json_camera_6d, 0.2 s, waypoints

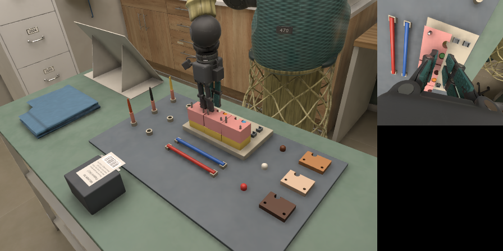R 70 -74 942, 11 81 58, 69 -48 54, 22. Base. Camera 618, -10 -81 -58
{"arm": {"position": [0.070, -0.074, 0.942], "rotation": [-0.714, -0.346, 0.608, 0.692, -0.480, 0.539], "gripper": 0.022}, "base": [0.000, 0.000, 0.000]}

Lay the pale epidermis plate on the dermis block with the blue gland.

{"arm": {"position": [0.070, -0.079, 0.938], "rotation": [-0.714, -0.346, 0.608, 0.692, -0.479, 0.540], "gripper": 0.027}, "base": [0.000, 0.000, 0.000]}
